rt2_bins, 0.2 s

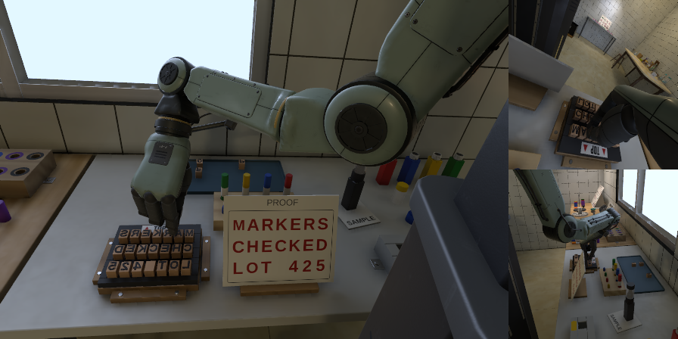R 152 411 65, 0 0 -100, -100 -1 0, 0, tips 18 50 148, 22 63 151, 8 53 76, -13 51 68. Base. Camera -239 199 470, 83 14 -54, 22 -97 8

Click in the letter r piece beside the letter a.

0 125 135 126 128 128 128 255 128 128 128 128 128 128 128 128 128 128 128 128 128 128 128
